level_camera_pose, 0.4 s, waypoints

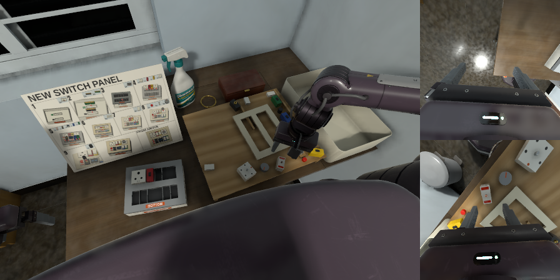R 249 584 291, 0 100 0, -93 0 37, 57. L -490 569 52, 0 100 0, 94 0 34, 110. Base. Head -20 60. Camera 696, 0 87 50, 100 0 0
R562646323500600500407500537057 L377642263500600500594500534110 B500500500 E500500

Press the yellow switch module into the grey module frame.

R592647327500600500401500517057
